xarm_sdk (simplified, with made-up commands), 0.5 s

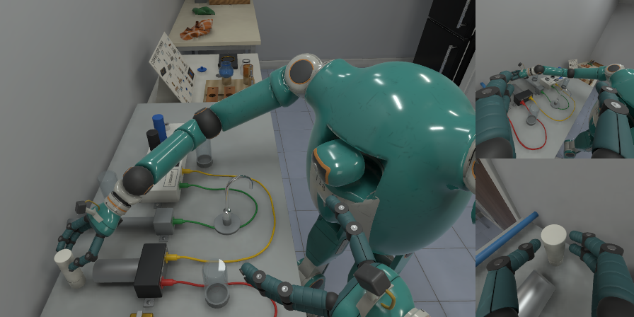R 719 -280 899, 86 6 -51, 8 -100 0, 44, tips 0 -31 145, 12 30 147, -12 31 147. L 437 150 1204, 2 -100 -7, -97 -4 25, 126, tips 0 75 145, 12 -74 147, -12 -74 147. Base. Camera 647 328 1554, -44 -65 -63, -82 57 -2
right.set_servo_cartesian([719.1, -280.1, 898.9, 179.5, -59.1, 4.9])
right.set_gripper_position(298)
right.move_thumb(0.0, -30.8, 145.5)
right.move_index(11.5, 30.5, 146.7)
right.move_middle(-11.5, 30.6, 146.9)
left.set_servo_cartesian([437.2, 149.6, 1204.1, 105.4, -75.1, -13.8])
left.set_gripper_position(850)
left.move_thumb(0.0, 75.1, 145.4)
left.move_index(11.5, -74.1, 146.5)
left.move_middle(-11.5, -74.1, 146.5)
base.move(0.0, 0.0, 0.0)

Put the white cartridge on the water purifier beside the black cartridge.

right.set_servo_cartesian([726.5, -279.2, 893.9, 179.5, -59.1, 4.9])
right.set_gripper_position(125)
right.move_thumb(0.0, -21.9, 145.4)
right.move_index(11.5, 21.3, 146.6)
right.move_middle(-11.5, 21.4, 146.8)
left.set_servo_cartesian([437.0, 149.5, 1204.3, 105.4, -75.1, -13.8])
base.move(-0.1, 0.1, 0.0)
